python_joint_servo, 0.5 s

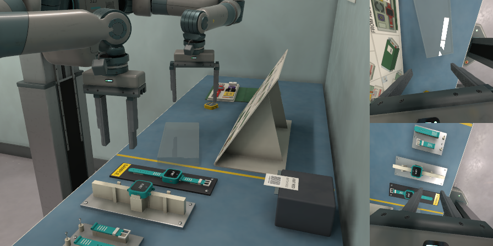R joints 67 81 -71 135 -95 90 -42, 392 -411 136, -1 0 -100, -100 -8 1, 57. L joints 85 18 -94 120 85 -94 27, 440 31 110, -2 11 -99, -97 -24 0, 128. Torso joints 691. Base. Camera 769 -1043 472, -30 88 -38, 95 32 -1
right.servo_j([1.169, 1.422, -1.231, 2.357, -1.651, 1.572, -0.727])
right.gripper.move(0.057)
left.servo_j([1.480, 0.309, -1.639, 2.101, 1.492, -1.634, 0.471])
left.gripper.move(0.128)
torso.move(0.691)
base.move(0.000, 0.000, 0.000)

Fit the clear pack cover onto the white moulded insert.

right.servo_j([1.170, 1.420, -1.231, 2.358, -1.651, 1.574, -0.723])
left.servo_j([1.377, 0.127, -1.675, 1.983, 1.335, -1.533, 0.589])
